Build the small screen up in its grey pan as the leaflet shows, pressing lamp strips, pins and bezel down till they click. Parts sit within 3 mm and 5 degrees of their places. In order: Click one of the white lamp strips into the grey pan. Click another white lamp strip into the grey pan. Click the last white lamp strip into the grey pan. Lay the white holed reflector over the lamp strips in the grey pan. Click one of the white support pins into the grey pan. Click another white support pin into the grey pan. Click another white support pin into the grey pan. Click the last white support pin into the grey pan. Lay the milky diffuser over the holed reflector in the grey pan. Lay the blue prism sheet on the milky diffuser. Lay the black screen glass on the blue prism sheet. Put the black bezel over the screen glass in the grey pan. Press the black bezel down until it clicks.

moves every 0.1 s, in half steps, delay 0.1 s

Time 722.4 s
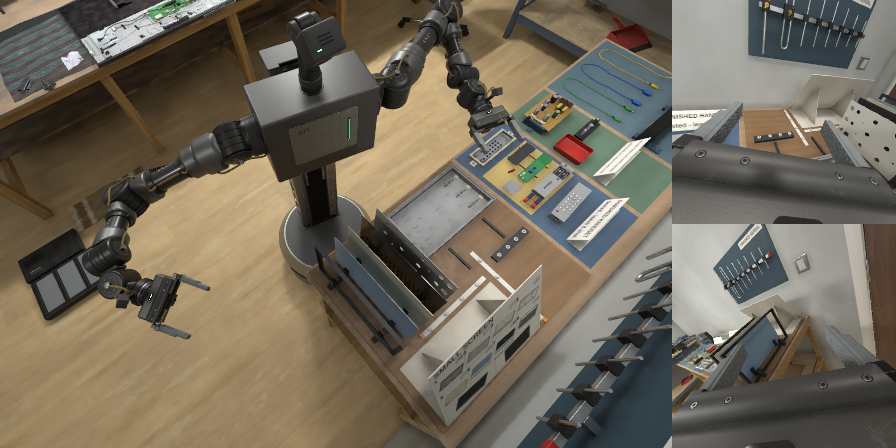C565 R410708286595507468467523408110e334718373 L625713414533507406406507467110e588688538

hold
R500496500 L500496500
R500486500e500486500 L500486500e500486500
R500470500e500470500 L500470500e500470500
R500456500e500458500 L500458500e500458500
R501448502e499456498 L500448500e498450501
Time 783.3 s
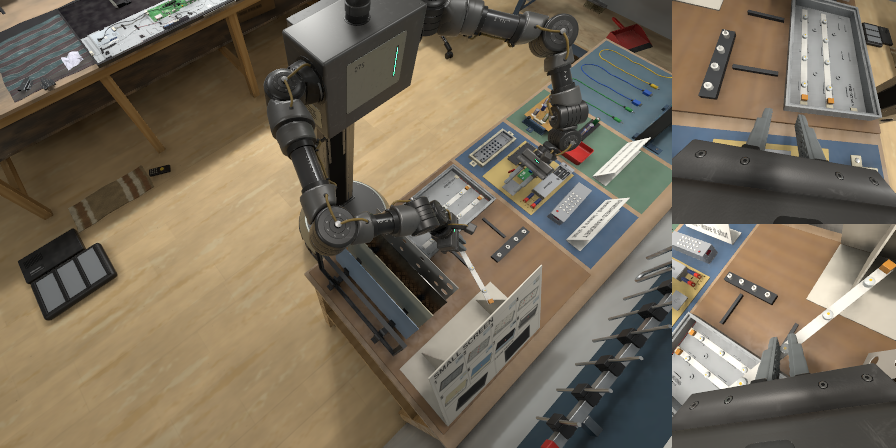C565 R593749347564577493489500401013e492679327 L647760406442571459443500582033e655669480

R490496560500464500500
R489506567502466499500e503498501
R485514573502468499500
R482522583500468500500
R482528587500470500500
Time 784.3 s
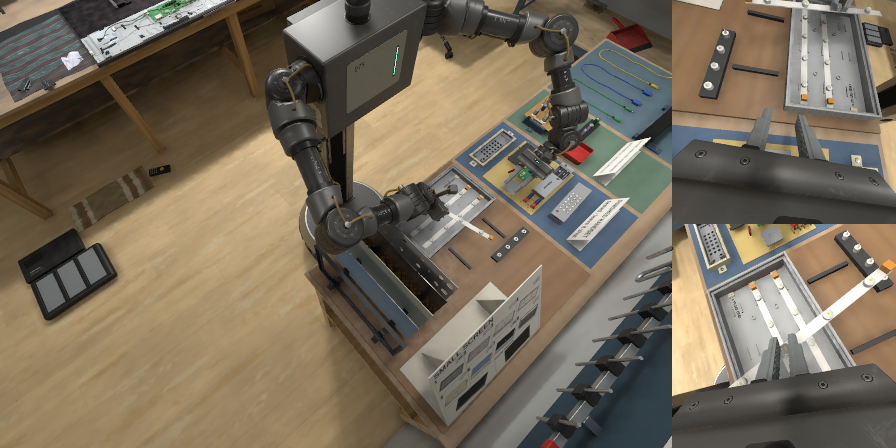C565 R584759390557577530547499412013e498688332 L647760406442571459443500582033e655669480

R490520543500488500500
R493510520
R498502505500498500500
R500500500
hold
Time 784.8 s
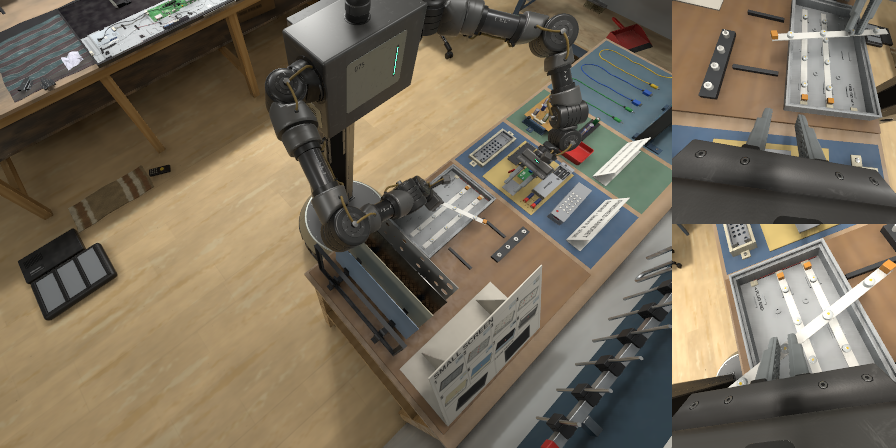C565 R582763398555576534554500416013e500691334 L647760406442571459443500582033e655669480

hold
R500504500
R498510501
R498518501
R497524499
R499524498500498500500
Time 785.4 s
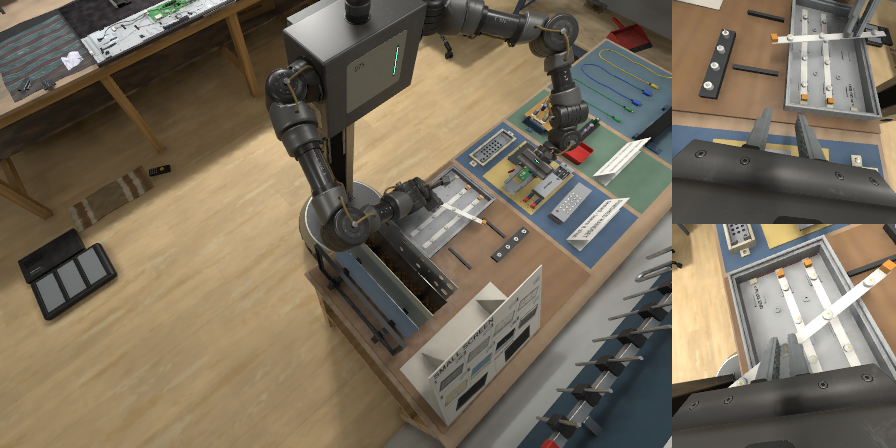C565 R582765398555576534554500416013e500693334 L647760406442571459443500582033e655669480

R499520498
R500512500
hold
hold
L481500497
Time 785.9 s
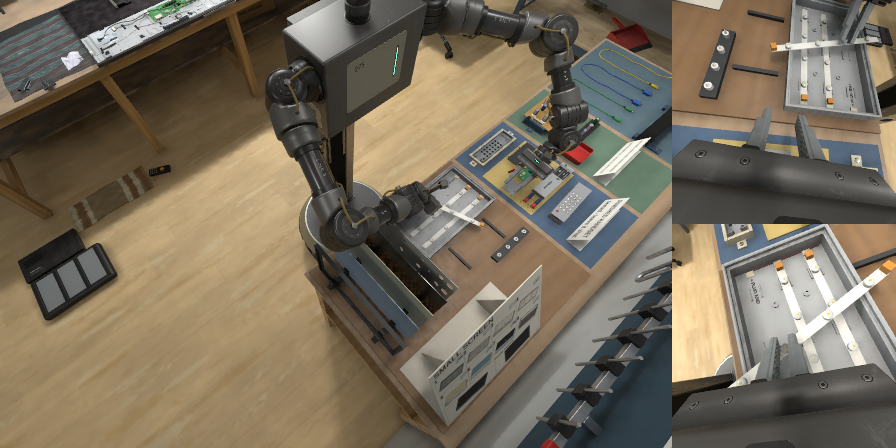C565 R582769398554576535555500416013e499695335 L647760406442571459443500582033e655669480

R500502500500500500512 L458500493503502497500
R500500500 L428498488504502494500e502496510
R497496499500502500515e506490498 L406498487506502493500
R493468492500504500500e497472486 L391498486505502491500
R488436481500508500500 L388496485505502491500
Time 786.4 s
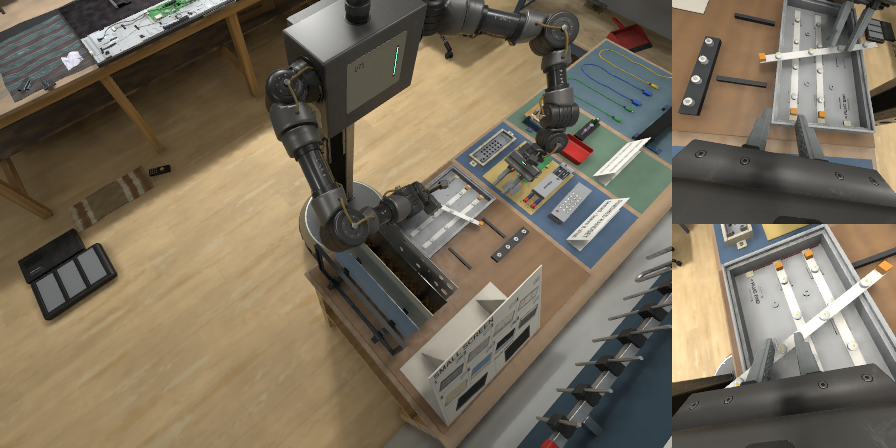C565 R582769398554576535554500416028e499695335 L633760404444574462443500582033e655668481

R484422466500516500500 L388498485505502491500
R481428454500524500500 L387498483505502491500
R480434441500532500500 L387498483506502493500
R482440436500536500503 L388498485506502493500
R484442435499538498500 L393498485506502493500
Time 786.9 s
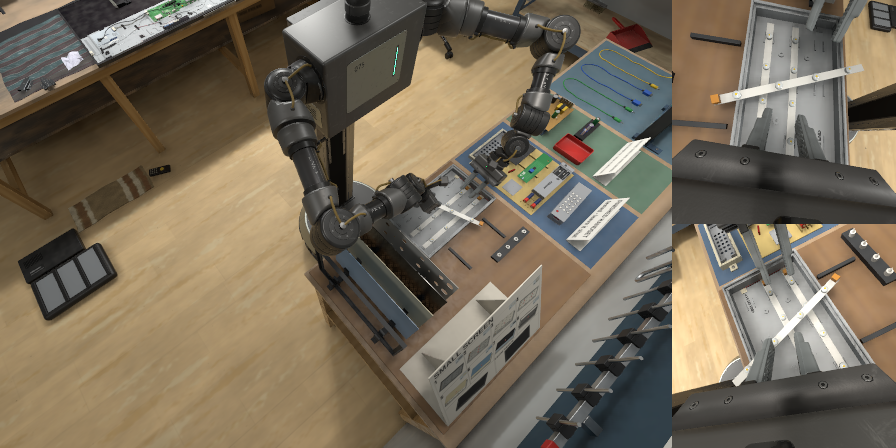C565 R577750387561576523536500407028e491680327 L601760400450580467445500584033e653668470

R482444436499538498505 L400498487505502491500
R482446434500540500500 L425498490504502494500e478494442
R481450432500540500500 L450498494503502497500e483494457
R482454434500538500500 L477498496
R482458434500540500500e492444490 L494500500
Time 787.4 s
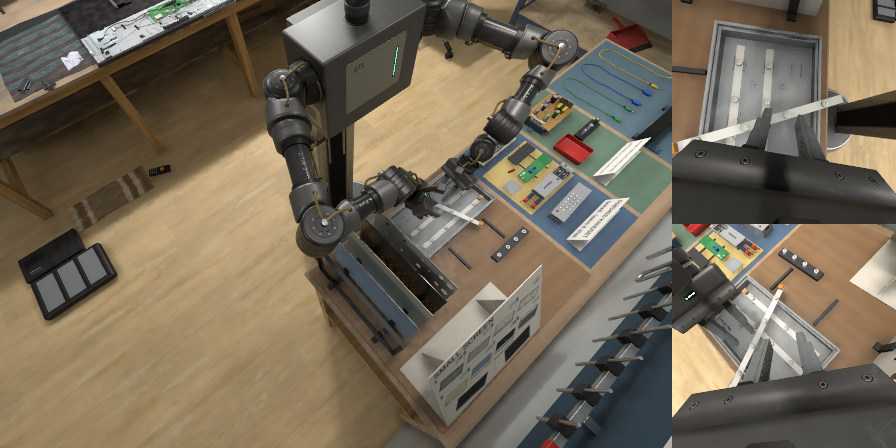C565 R572736369565576500501500400033e485668323 L581759397454584471446500584033e648668458

R482464436500540500500e498448496
R480470435499540498500e499448498
R477476434499538498500e503454501
R477480434500538500500e506460500
R477484434500540500500
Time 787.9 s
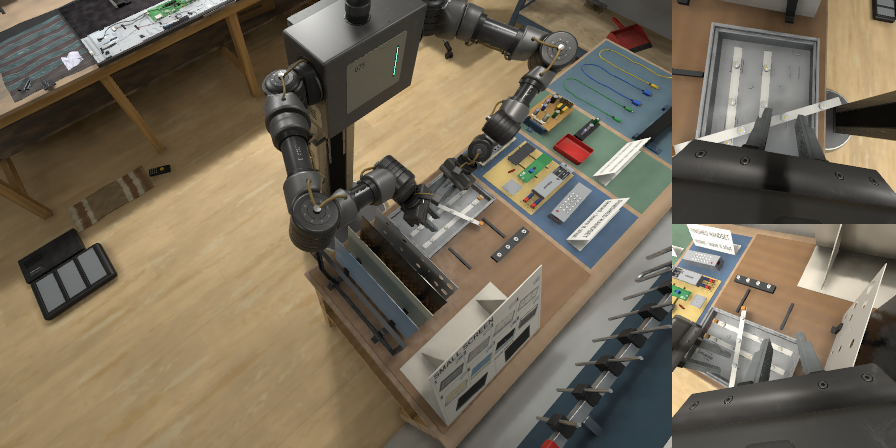C565 R567728352563575478466500406033e484656323 L581760397454584471446500584033e648669458

R479484433498540501500
R476494436498538501500
R478488436500538500500
R477490438500538500500
R478490442500536500500e522462511
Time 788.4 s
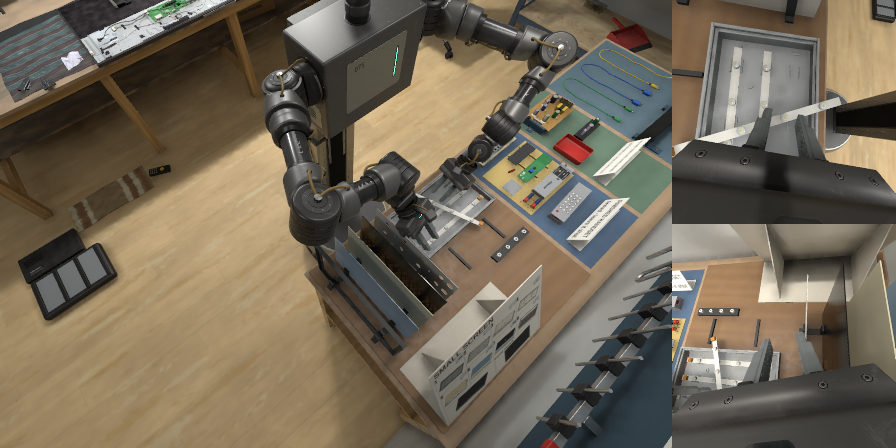C565 R562725336553575459439500421033e485650323 L581759397454584471446500584033e648668458

R483492457500528500500e520460511
R489494472498518501500e515470509
R495498487498508501500e509486505
hold
hold
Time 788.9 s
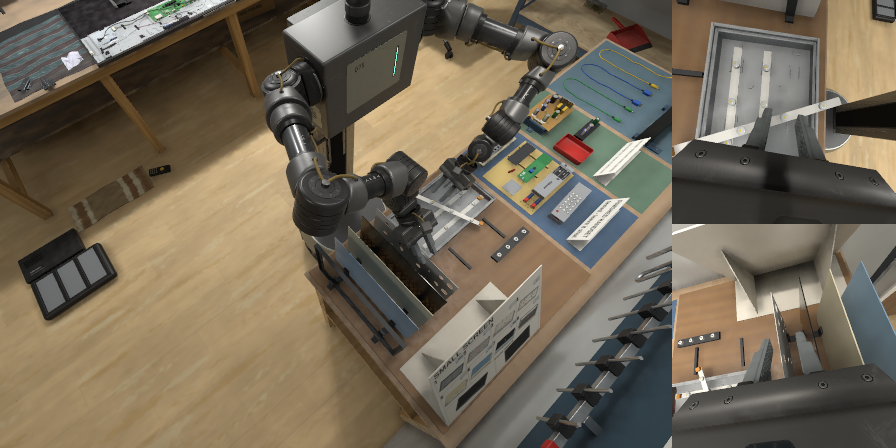C565 R558723326543574449423500436033e488642325 L581759397454584471446500584033e648668458

hold
L497506499500500500496
L493514499
L490524497
L490532496500500500497
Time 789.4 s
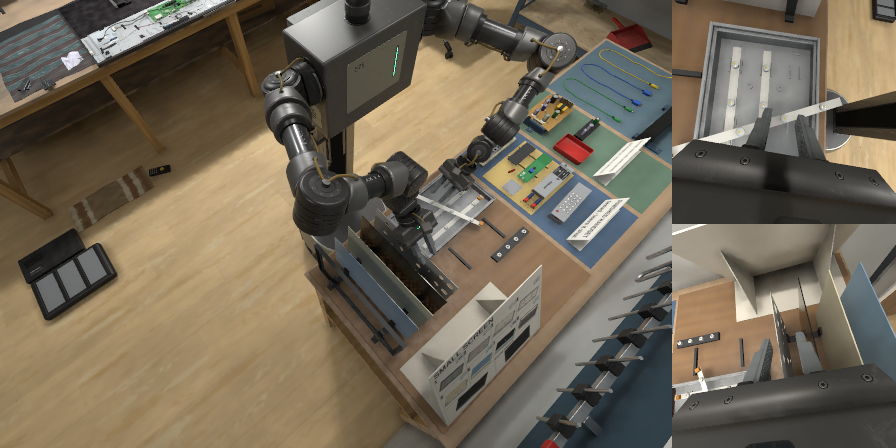C565 R558723326543574449423500436033e489642325 L580761397454584471446500584029e647670457

L490534497500500500497
L490530497500500500497
L493522499499500498497
L496518502499500498497
hold
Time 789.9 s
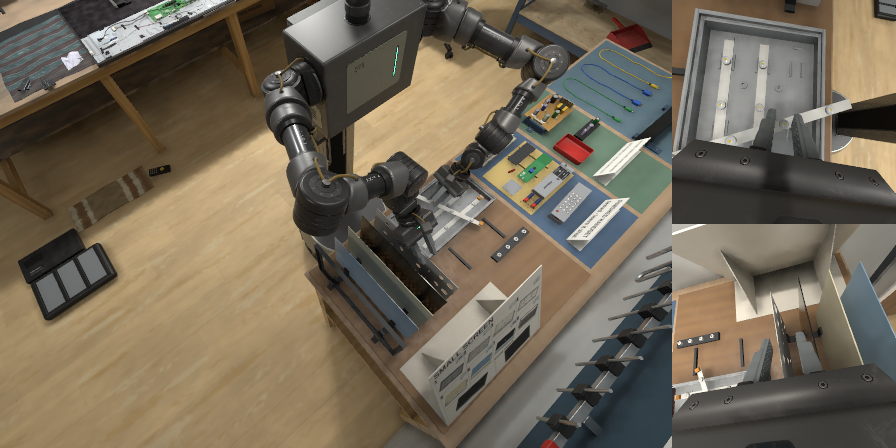C565 R558723326543574449423500436033e489642325 L578769396454584471447500585021e645676455

hold
hold
L500500500500500500497
hold
L500500500500500500497
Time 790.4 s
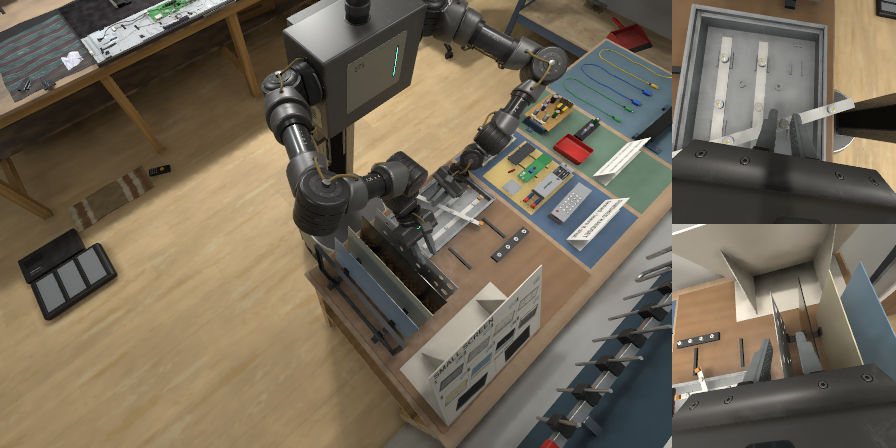C565 R558723326543574449423500436033e489642325 L578769396454584471446500584018e645676455

hold
L500500500500500500497
hold
L500500500500500500497
hold
L500500500500500500497
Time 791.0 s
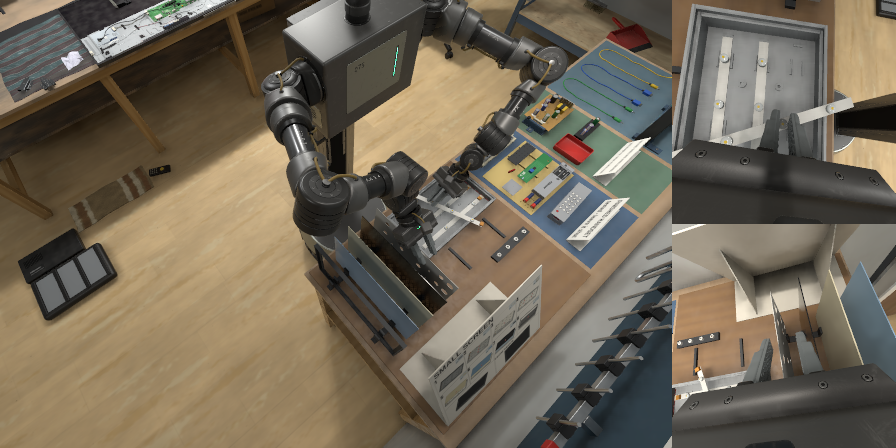C565 R558723326543574449423500436033e489642325 L578769396454584471447500584013e645676455

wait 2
L500486500
L498474501500496500500
L491468499500488500500
L482472499500478500500
L480484498500470500500
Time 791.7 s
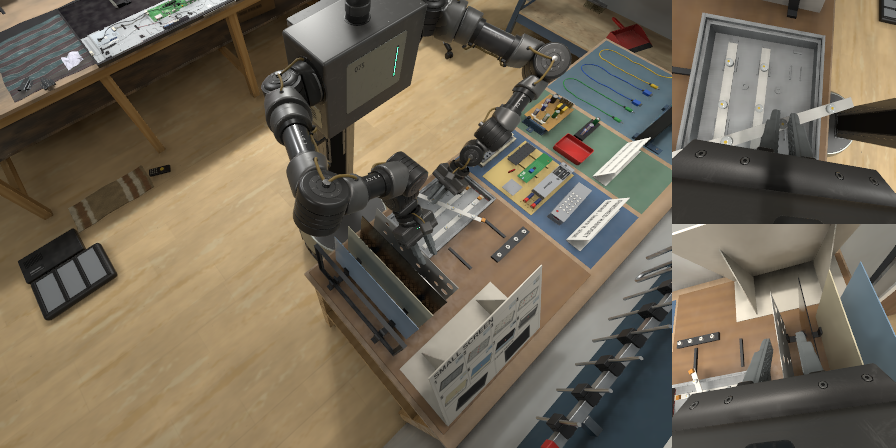C565 R558723326543574449423500436033e489642325 L577765396456584468442500581013e646674456

L484498498500464500500
L490504497500464500500
L495504498498462501500e494514496
L495506498500462500500
L495506498500464500500
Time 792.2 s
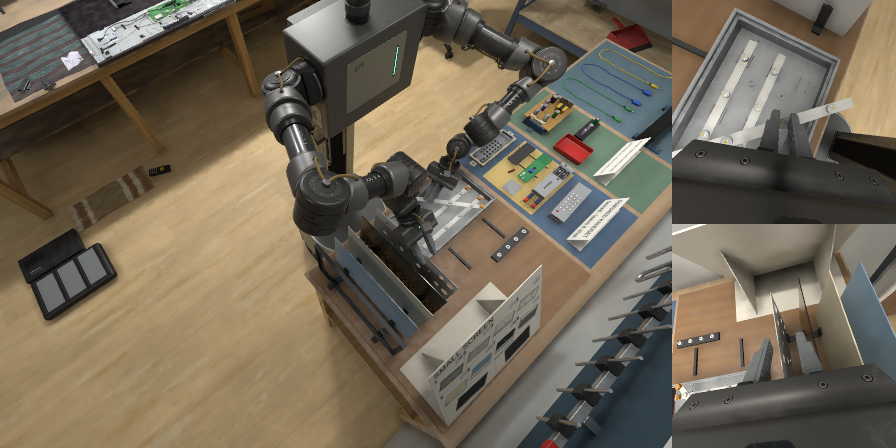C565 R558723326543574449423500436033e489642325 L574764396468584456419500558013e645677455

L496506500500464500500
L496504500500464500500
L497504499500462500500
L497506499499462498500
L496506500499464498500
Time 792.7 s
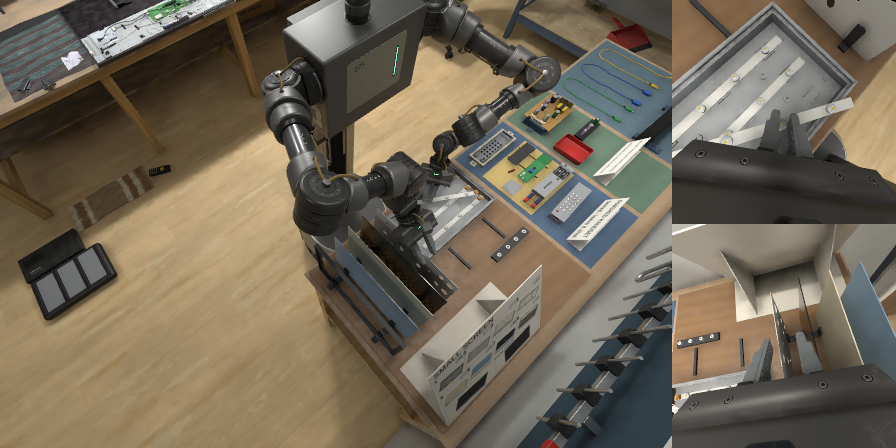C565 R558723326543574449423500436033e489642325 L573766395485584448404500528013e642681451

L496506502500464500500
L498506501502462499500
L498506501502462499500e444490426
L497504499500464500500
L498504501500468500500
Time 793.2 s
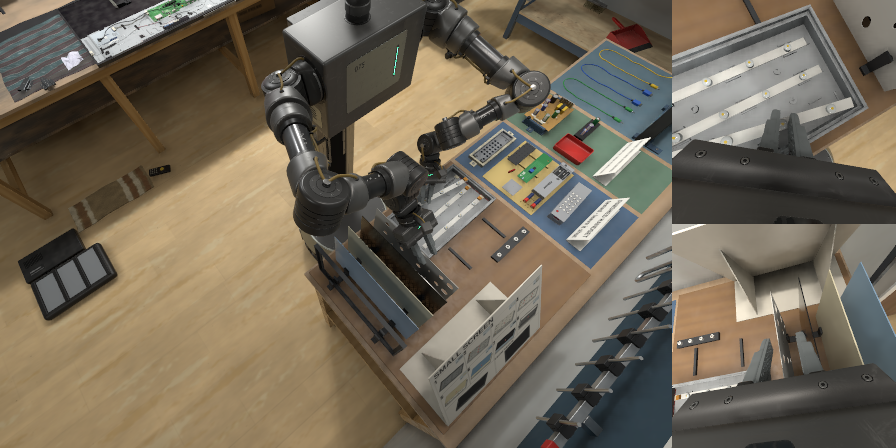C565 R558723326543574449423500436033e489642325 L572767395503584446400500495013e632682438

L498504501499476498500
L500502500501484497500
R501500502 L501502502502490499500
L503500501
hold
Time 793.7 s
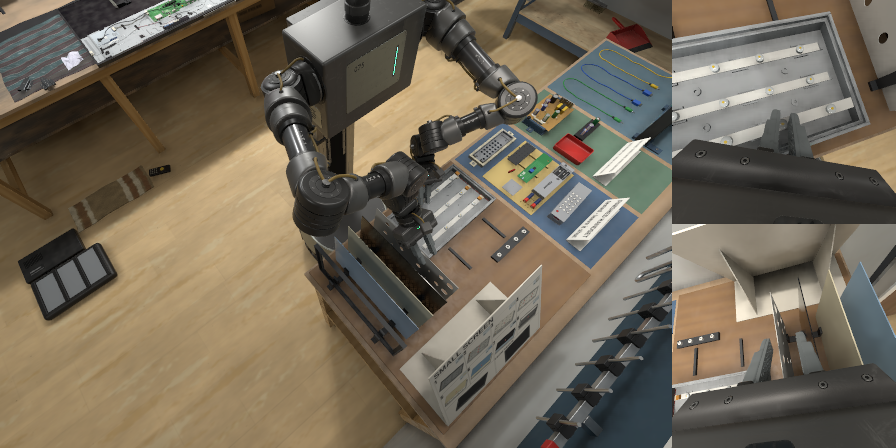C565 R558723326543574449423500436033e489642325 L572768396512584447402500479013e621682427

hold
hold
L500506500
L500514500
L501524502
L501530502500502500500
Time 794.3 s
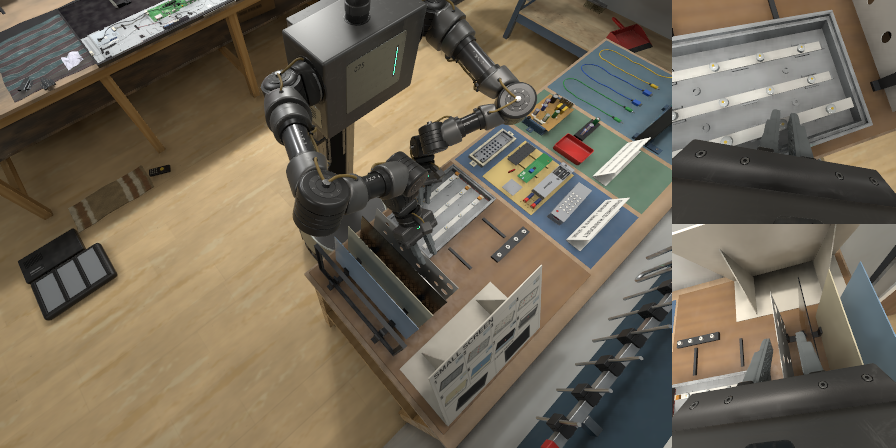C565 R558723326543574449423500436033e489642325 L572770395512584447402501479013e621684428

L501532502
L501528502
L498522501
L500520500
L500524500500500500500
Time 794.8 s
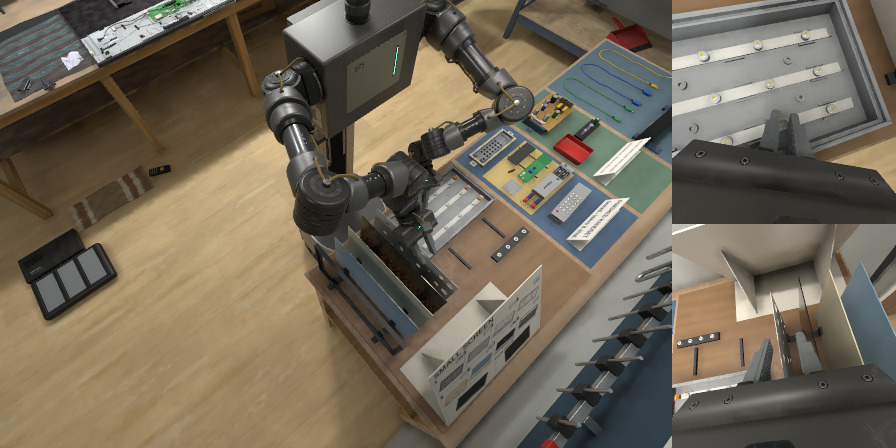C565 R558723327543574449423500436033e489642325 L572776396512584447402501480013e623689432

L500528500
L502522499
L502516499
L500506500
L500496500
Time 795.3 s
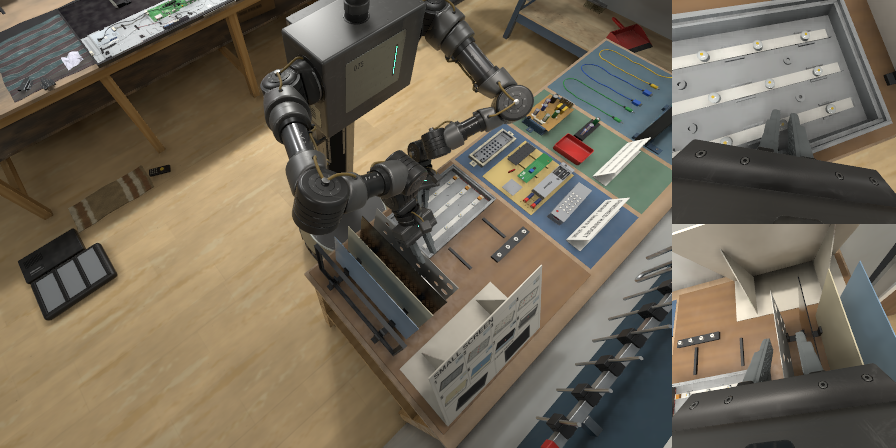C565 R557723327543574448423500436033e489643325 L572776396512583445402500480013e624690433

L500494500
hold
hold
hold
hold
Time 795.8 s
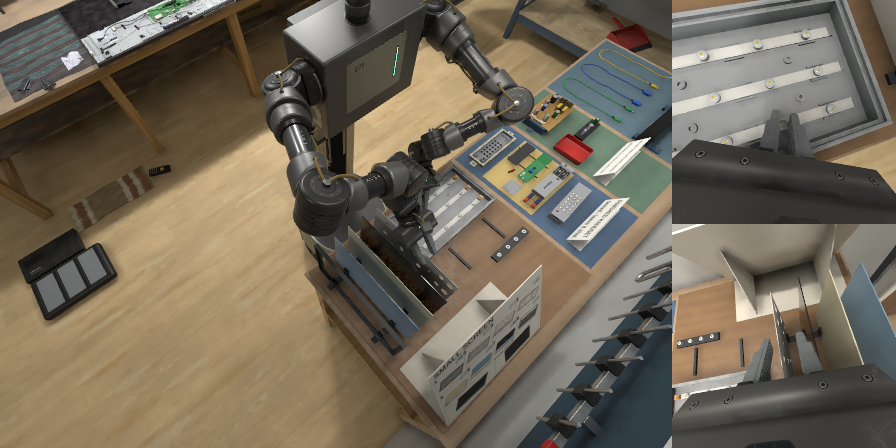C565 R558723326543574449423500436033e489642325 L572776396512584447402501480013e623689432

R497506508 L500496500500500500496
R490512519503500501500e516492507 L500496500500500500510
R486520534e525494509
R484526541503500503495e536494514 L503494501497500499513
R483534537503500503500e536500514 L510474504498504501500
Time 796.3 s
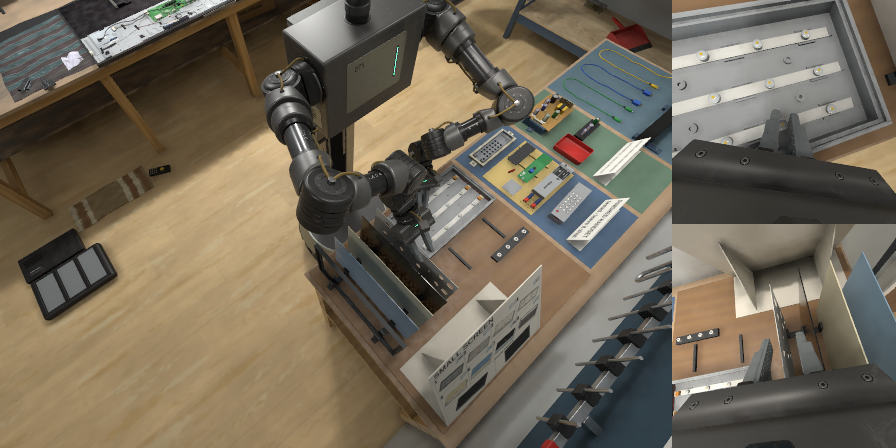C565 R556725330543575449423500436033e491641326 L572776395511584447402500479019e623689432

R486534529503500501494e530510509 L521454504500510500500e531452511
R491530521e521518504 L539458506498518501500e566448551
R494524511501500502494e513520501 L555476508496526502500e597468605
R496516506 L571486510495532504500e608488648
R500506504500500500494 L582486510493536505503
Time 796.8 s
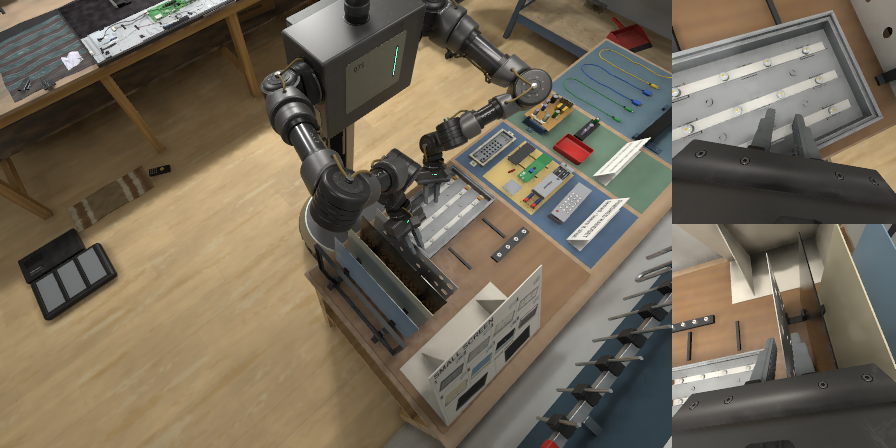C565 R553734337541577451423500436021e498645328 L581767397503583445400500494025e641680450

L586488510491538504500
R498500501500500500494 L586490510491540504504
R497500499 L586490510491540504500
R499500498500500500497 L584490511491538504500
L585492513493538503500
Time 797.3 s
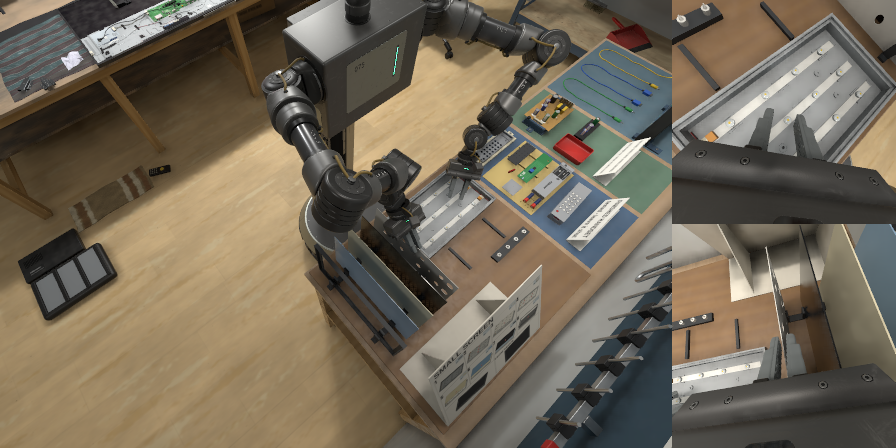C565 R553734337541577451423500436009e498645328 L601765399483580442403497525029e653676477

R500500500500500500497 L586492515493538503503
R500500500 L586492515493538503500e507484538
L583492514494538502500e504490524
L583492514494538502500e502488504
L581490514493538505500
